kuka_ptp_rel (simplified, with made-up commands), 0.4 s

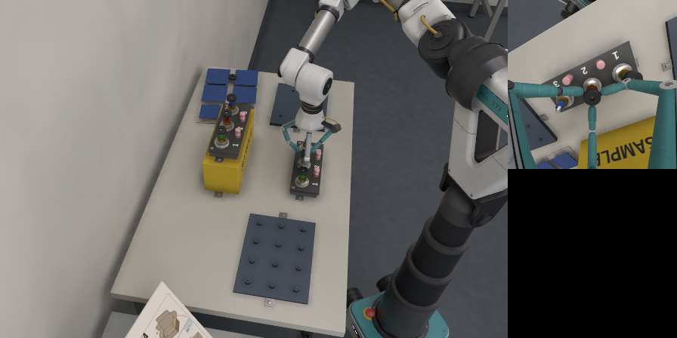R joints 44 97 -76 128 -107 62 -149, 247 -383 56, 0 0 -100, 100 8 0, 35, tips 0 -24 167, 20 12 167, -21 12 168. Torso joints 474. Base. Camera 743 461 1063, -25 -63 -74, -94 35 2

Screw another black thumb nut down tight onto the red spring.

PTP_REL {A1 0.00, A2 -0.02, A3 -0.01, A4 -0.14, A5 0.15, A6 -0.06, A7 0.63}
GRIP(25.7)
SET_thumb({thumb_x 0.0, thumb_y 5.0, thumb_z 0.1})
SET_index({index_x -4.1, index_y -2.0, index_z 0.0})
SET_middle({middle_x 4.1, middle_y -2.0, middle_z 0.1})
